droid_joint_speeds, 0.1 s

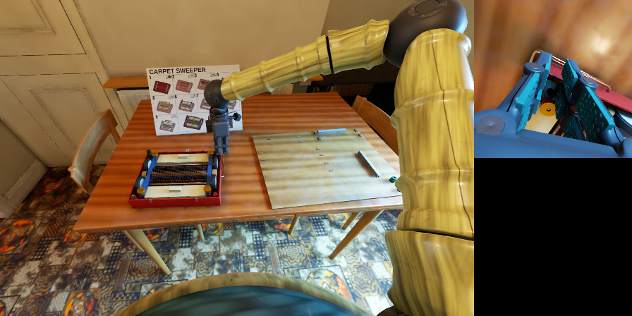R joints 118 26 54 103 -69 -64 -29, 725 -38 848, 0 0 -100, -100 -6 -1, 17. Torso joints 523. Base. Head -8 44. Camera 131 -13 1374, 71 -11 -70, -15 -99 0

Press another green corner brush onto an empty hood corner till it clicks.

[-0.04, -0.02, -0.04, 0.00, -0.03, 0.05, 0.01, 1.00, 0.000, 0.000, 0.000, 0.00, 0.00, 0.00]
